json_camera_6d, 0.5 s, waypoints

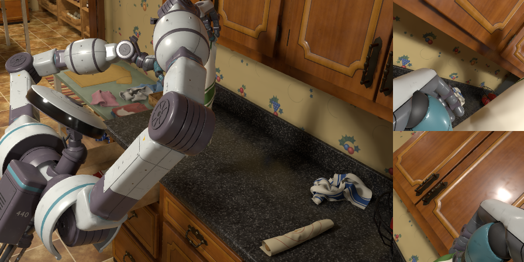R 51 -322 1527, 40 53 75, 33 -85 42, 0, tips 21 49 154, 31 61 155, 8 64 155. L -81 -179 1751, 37 77 -51, -90 17 -39, 30, tips 21 -33 153, 30 -83 155, 6 -84 155. Base. Camera 1957, 6 -88 -47
{"right": {"position": [0.051, -0.322, 1.527], "rotation": [-0.856, -0.086, 0.510, 0.334, -0.846, 0.417], "gripper": 0.000, "thumb": [0.021, 0.049, 0.154], "index": [0.031, 0.061, 0.155], "middle": [0.008, 0.064, 0.155]}, "left": {"position": [-0.081, -0.179, 1.751], "rotation": [0.215, -0.610, -0.763, -0.902, 0.175, -0.394], "gripper": 0.030, "thumb": [0.021, -0.033, 0.153], "index": [0.030, -0.083, 0.155], "middle": [0.006, -0.084, 0.155]}, "base": [0.000, 0.000, 0.000]}

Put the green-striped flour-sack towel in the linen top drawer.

{"right": {"position": [0.051, -0.322, 1.527], "rotation": [-0.855, -0.085, 0.511, 0.334, -0.845, 0.418], "gripper": 0.000, "thumb": [0.025, 0.086, 0.138], "index": [0.028, 0.039, 0.143], "middle": [0.007, 0.051, 0.148]}, "left": {"position": [-0.138, -0.131, 1.825], "rotation": [0.166, -0.715, -0.679, -0.923, 0.129, -0.361], "gripper": 0.030, "thumb": [0.021, -0.032, 0.154], "index": [0.030, -0.083, 0.155], "middle": [0.006, -0.084, 0.155]}, "base": [0.000, 0.000, 0.000]}
